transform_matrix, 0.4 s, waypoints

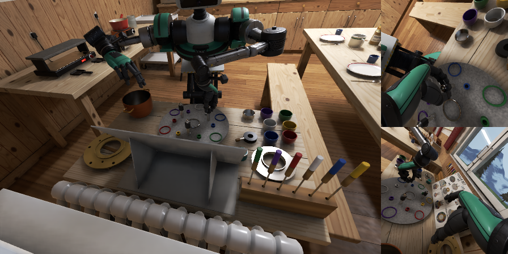R 545 -250 944, 14 21 -97, 55 79 25, 96, tips 15 -12 123, 23 106 124, 6 106 125, -10 40 67, -21 39 60. L 506 48 783, 25 -18 -95, 80 -52 31, 20, tips 16 -30 124, 24 -64 125, 7 -65 125, -10 -43 55, -22 -42 51. Base. Camera 1156 61 1261, -73 -12 -67, -9 99 -7
right matrix: -0.821 0.553 0.139 0.545 0.571 0.793 0.212 -0.250 0.007 0.254 -0.967 0.944; gripper: 0.096; thumb: 0.015 -0.012 0.123; index: 0.023 0.106 0.124; middle: 0.006 0.106 0.125; ring: -0.010 0.040 0.067; little: -0.021 0.039 0.060
left matrix: 0.545 0.799 0.253 0.506 0.838 -0.515 -0.179 0.048 -0.012 0.309 -0.951 0.783; gripper: 0.020; thumb: 0.016 -0.030 0.124; index: 0.024 -0.064 0.125; middle: 0.007 -0.065 0.125; ring: -0.010 -0.043 0.055; little: -0.022 -0.042 0.051
base: 0.000 0.000 0.000

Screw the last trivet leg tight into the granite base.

right matrix: -0.821 0.553 0.139 0.545 0.570 0.793 0.212 -0.250 0.007 0.254 -0.967 0.944; ring: -0.010 0.040 0.066
left matrix: 0.612 0.753 0.242 0.505 0.790 -0.583 -0.189 0.049 -0.002 0.307 -0.952 0.783; gripper: 0.024; thumb: 0.015 -0.027 0.124; index: 0.024 -0.066 0.125; middle: 0.007 -0.067 0.125; ring: -0.011 -0.042 0.056; little: -0.021 -0.041 0.051
